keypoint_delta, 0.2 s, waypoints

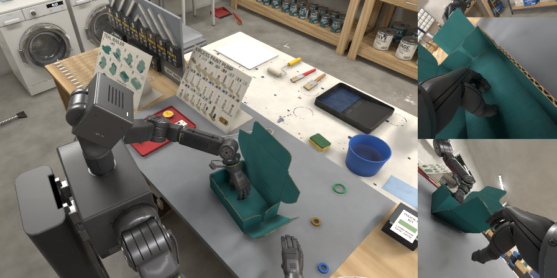R 246 1008 518, 10 68 73, -2 -73 68, 66, tips 13 0 104, 18 78 105, 4 78 105, -10 78 103, -23 77 91. L 105 1072 799, -6 99 9, -56 -11 82, 37, tips 13 -15 104, 18 -64 105, 3 -64 105, -10 -64 102, -23 -66 92. Base. Camera 1089, 0 69 72, 100 0 0

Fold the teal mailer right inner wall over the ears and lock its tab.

R498504513496499503493490505t500500500i500500500m500500500r500500500l499502499 L501514499489497513501503496t500500500i501481499m499499501r500501500l500501500 B500500500
